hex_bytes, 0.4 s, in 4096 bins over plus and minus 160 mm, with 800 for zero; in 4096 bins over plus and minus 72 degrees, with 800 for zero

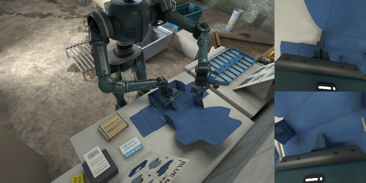R 276 784 532, 54 80 -25, -78 37 -50, 0. L 412 731 557, 20 94 -28, -84 1 -55, 4. Base. Camera 802, 3 77 64, 100 -4 0

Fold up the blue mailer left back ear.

800800800800800800FF565F8037F77FC82D803F5F800800800
